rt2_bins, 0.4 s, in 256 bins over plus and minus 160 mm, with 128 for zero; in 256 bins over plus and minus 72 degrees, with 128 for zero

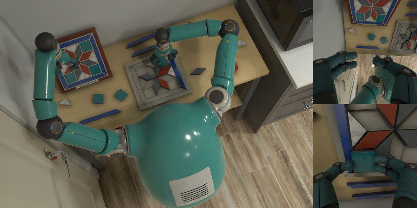R 460 -113 41, -1 0 -100, 0 100 0, 43, tips 0 -33 130, 12 27 131, -12 27 131. L 395 330 368, 0 0 -100, 0 -100 0, 32, tips 0 25 129, 12 -24 131, -12 -24 131. Base. Camera -371 125 1649, 36 -7 -93, -34 -94 -6

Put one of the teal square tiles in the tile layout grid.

0 127 129 124 128 128 128 198 128 128 128 128 128 128 128 128 128 128 128 128 128 128 128 190 128 128 128 128 128 128 128 128 128 128 128 128
